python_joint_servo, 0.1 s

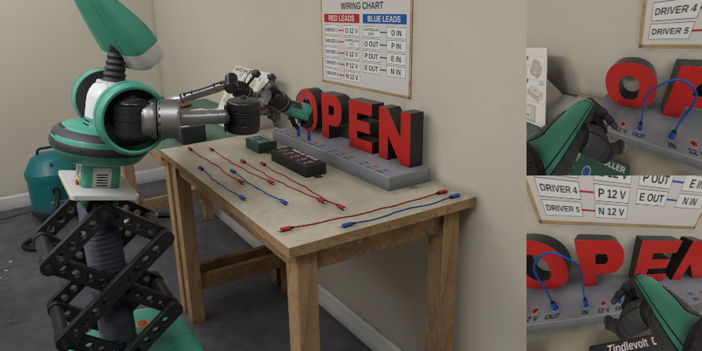R joints 97 18 -86 75 42 -60 104, 720 28 124, 30 46 -83, 89 -44 8, 12, tips 15 28 124, 15 66 125, 7 44 74, -10 40 66, -22 39 60. L joints 74 46 -53 90 39 -64 85, 711 220 122, 36 -42 -84, -81 -59 -5, 11, tips 15 -28 124, 15 -65 125, 6 -44 74, -10 -40 66, -22 -39 59. Torso joints 176. Base. Camera -242 -1660 578, 40 86 -31, 89 -44 -6
right.servo_j([1.697, 0.316, -1.495, 1.304, 0.727, -1.045, 1.822])
right.gripper.move(0.012)
right.move_thumb(0.015, 0.028, 0.124)
right.move_index(0.015, 0.066, 0.125)
right.move_middle(0.007, 0.044, 0.074)
right.move_ring(-0.010, 0.040, 0.066)
right.move_little(-0.022, 0.039, 0.060)
left.servo_j([1.287, 0.795, -0.927, 1.572, 0.677, -1.124, 1.490])
left.gripper.move(0.011)
left.move_thumb(0.015, -0.028, 0.124)
left.move_index(0.015, -0.065, 0.125)
left.move_middle(0.006, -0.044, 0.074)
left.move_ring(-0.010, -0.040, 0.066)
left.move_little(-0.022, -0.039, 0.059)
torso.move(0.176)
base.move(0.000, 0.000, 0.000)

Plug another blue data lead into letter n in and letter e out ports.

right.servo_j([1.734, 0.355, -1.528, 1.406, 0.757, -1.150, 1.728])
right.move_thumb(0.015, 0.027, 0.124)
right.move_middle(0.006, 0.044, 0.074)
right.move_ring(-0.010, 0.040, 0.065)
right.move_little(-0.021, 0.039, 0.060)
left.servo_j([1.316, 0.827, -0.962, 1.648, 0.684, -1.249, 1.420])
left.move_index(0.014, -0.065, 0.126)
left.move_middle(0.006, -0.044, 0.075)
left.move_little(-0.021, -0.039, 0.059)
